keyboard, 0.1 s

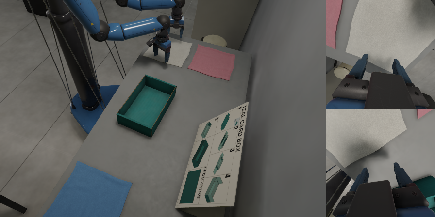R 43 854 1017, 1 100 0, 76 -1 -65, 72. L 128 853 1237, -1 100 0, -100 -1 2, 71. Base. Camera 934, 5 80 60, 100 -6 0

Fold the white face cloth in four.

R> d3 f8 w11 q4 L> d2 f8 w10 e4
